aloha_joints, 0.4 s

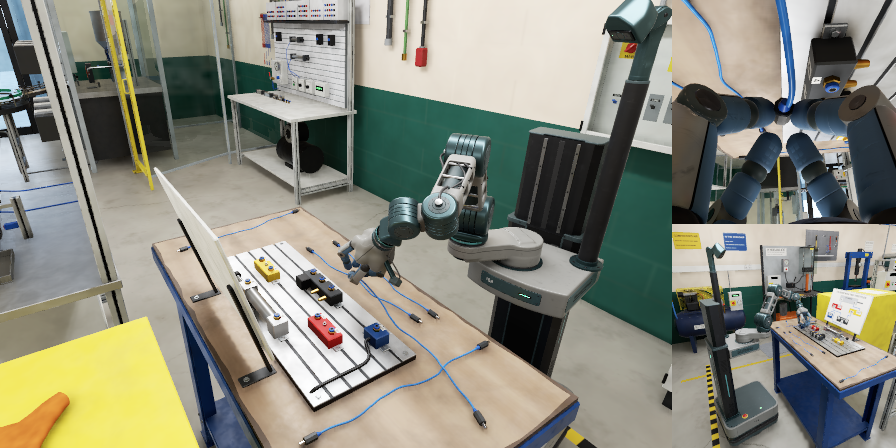R joints 34 -53 29 92 72 53 13, 560 -202 114, -6 -62 -78, 57 -66 48, 19, tips 0 -22 156, 19 0 156, 0 16 154, -16 0 154. Torso joints 536. Base. Camera 1248 472 706, -61 -66 -43, -73 68 -1
[0.600, -0.927, 0.503, 1.613, 1.259, 0.931, 0.219, 0.12, 0.000, -0.022, 0.156, 0.019, 0.000, 0.156, 0.000, 0.016, 0.154, -0.016, 0.000, 0.154, 0.536, 0.000, 0.000, 0.000]

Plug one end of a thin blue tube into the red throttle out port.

[0.369, -0.632, 0.656, 1.271, 1.288, 0.804, -0.176, 0.00, 0.000, -0.014, 0.153, 0.009, 0.000, 0.151, 0.000, 0.008, 0.151, -0.009, 0.000, 0.151, 0.536, 0.000, 0.000, 0.000]
